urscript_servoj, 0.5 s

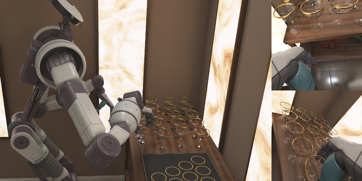R joints 41 60 -39 137 36 -67 35, 513 -179 855, 1 0 -100, 89 46 1, 74, tips 21 8 153, 30 103 154, 6 102 154. L joints 5 14 4 136 24 -104 23, 365 209 747, -42 -26 -87, -89 -8 46, 119, tips 21 14 152, 30 -130 154, 6 -130 154. Torso joints 467. Base. Camera -86 -1654 1732, 32 87 -38, 94 -33 4
servoj([0.7240, 1.0429, -0.6865, 2.3910, 0.6259, -1.1708, 0.6051]) # right
rq_move(96) # right
set_thumb([0.021, 0.008, 0.153]) # right
set_index([0.030, 0.103, 0.154]) # right
set_middle([0.006, 0.102, 0.154]) # right
servoj([0.0899, 0.2475, 0.0627, 2.3819, 0.4198, -1.8114, 0.4091]) # left
rq_move(0) # left
set_thumb([0.021, 0.014, 0.152]) # left
set_index([0.030, -0.130, 0.154]) # left
set_middle([0.006, -0.130, 0.154]) # left
set_torso([0.467])
set_base([0.000, 0.000, 0.0000])

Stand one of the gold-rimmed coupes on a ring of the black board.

servoj([0.8813, 1.1217, -0.5838, 2.4614, 0.8758, -1.2920, 0.6238]) # right
rq_move(129) # right
set_thumb([0.022, 0.019, 0.153]) # right
set_index([0.030, 0.095, 0.154]) # right
set_middle([0.006, 0.098, 0.154]) # right
servoj([0.0889, 0.2473, 0.0619, 2.3820, 0.4188, -1.8106, 0.4092]) # left
